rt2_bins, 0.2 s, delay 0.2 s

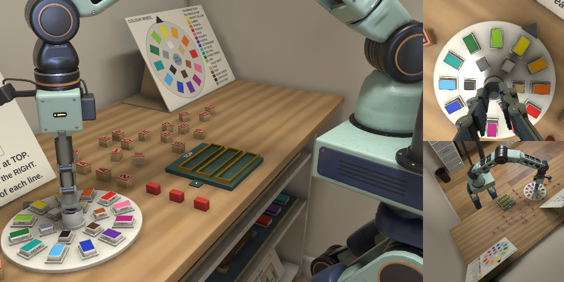R 355 515 72, 2 4 -100, 86 -51 0, 20. Base. Camera -229 817 435, 61 -69 -40, -75 -66 0

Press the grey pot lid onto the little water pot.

0 128 128 128 131 126 128 207 128 128 128
